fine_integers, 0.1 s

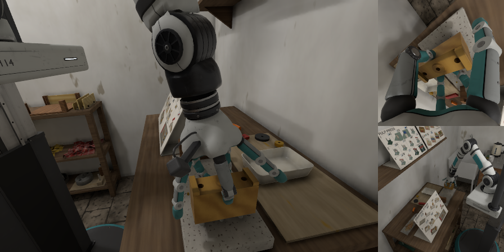R 592 -130 126, 21 0 -98, -22 97 -5, 43, tips 0 -31 147, 89 -29 145, 17 23 146, -17 23 146, -100 -32 140. Base. Camera 563 -387 361, -9 91 -40, 100 8 -6
59217,-13034,12567,-3396,29073,-427,4267,0,-3127,14694,8947,-2919,14518,1735,2252,14595,-1719,2250,14599,-9981,-3242,14006,0,0,0

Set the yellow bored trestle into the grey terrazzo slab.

59186,-13067,12203,-3402,29071,-439,2741,0,-629,13395,8910,-2918,14534,2114,459,13990,-2144,497,13995,-10045,-3263,13987,1,-2,1
